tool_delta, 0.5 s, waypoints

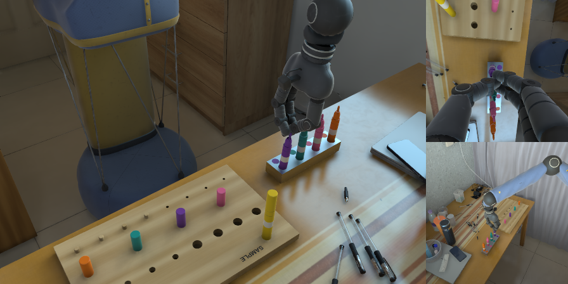R 175 545 710, -13 99 4, -56 -11 82, 0, tips 0 -3 174, 15 0 174, -15 6 177. Base. Camera 686, 0 64 77, 100 0 0

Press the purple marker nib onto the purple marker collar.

R500499507t500510495i500496499m500490496 B500500500
